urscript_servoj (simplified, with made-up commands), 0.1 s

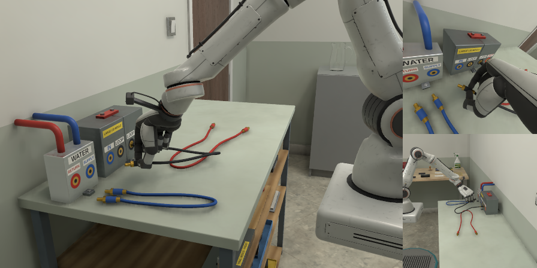R joints -24 19 114 -71 36 111, 660 175 45, 18 20 -96, 75 -66 0, 0, tips 24 52 154, 26 80 156, 9 63 90, -14 60 80, -31 59 73. Torso joints 490. Base. Camera 82 892 442, 45 -83 -32, -88 -47 -2
servoj([-0.4170, 0.3354, 1.9861, -1.2308, 0.6370, 1.9311])
rq_move(255)
set_thumb([0.024, 0.052, 0.154])
set_index([0.026, 0.080, 0.156])
set_middle([0.009, 0.063, 0.090])
set_ring([-0.014, 0.060, 0.080])
set_little([-0.031, 0.059, 0.073])
set_torso([0.490])
set_base([0.000, 0.000, 0.0000])

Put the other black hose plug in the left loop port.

servoj([-0.4280, 0.3600, 1.9347, -1.2093, 0.7866, 1.9483])
set_thumb([0.029, 0.080, 0.137])
set_index([0.032, 0.053, 0.138])
set_middle([0.009, 0.064, 0.090])
set_ring([-0.014, 0.062, 0.079])
set_little([-0.030, 0.059, 0.072])
